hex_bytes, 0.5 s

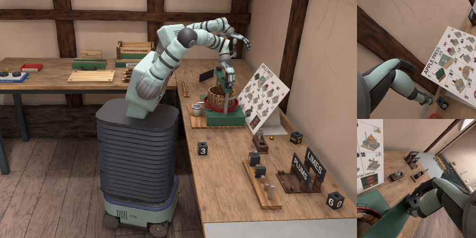R 282 652 1643, 0 100 0, 28 0 -96, 29, tips 8 17 104, 19 58 105, 3 60 105. L 404 578 2022, 30 94 -16, -84 34 42, 71, tips 13 3 105, 18 -81 105, 3 -81 105. Base. Camera 1689, 1 47 88, 100 -3 0

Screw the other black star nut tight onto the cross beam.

7FF8037E480080080074080A7598087FE8A480A7FF8858098048027FD8008008001C8800800800800800800800800800800800800
